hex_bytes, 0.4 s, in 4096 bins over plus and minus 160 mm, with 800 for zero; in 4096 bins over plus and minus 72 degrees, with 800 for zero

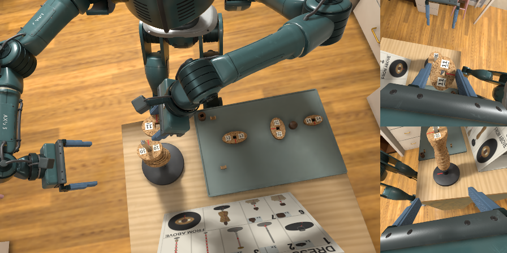R -355 715 147, 68 71 18, 25 0 -97, 110. L -130 570 210, -54 84 -5, -11 0 99, 56. Base. Camera 900, -8 94 33, 100 9 0

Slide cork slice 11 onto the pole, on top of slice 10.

80080080080080080000099A70196584480078C8C2800800800
